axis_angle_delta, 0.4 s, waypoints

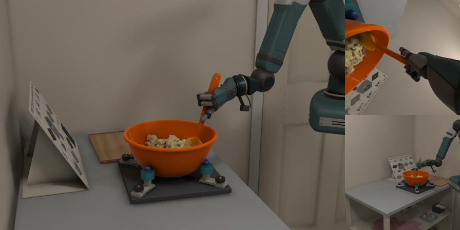R 472 381 266, 98 15 -15, -15 99 -2, 0, tips 64 96 80, 23 47 57, 5 45 53. Base. Camera 29 1611 606, 36 -89 -28, -93 -38 0

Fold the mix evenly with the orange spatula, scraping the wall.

position: 4.3 -9.6 -0.7; rotation: 0.50 0.35 -0.79 15.3; thumb: -0.1 0.0 0.0; index: 0.0 0.2 -0.2; middle: 0.0 0.3 -0.1
base: 0.0 0.0 0.0
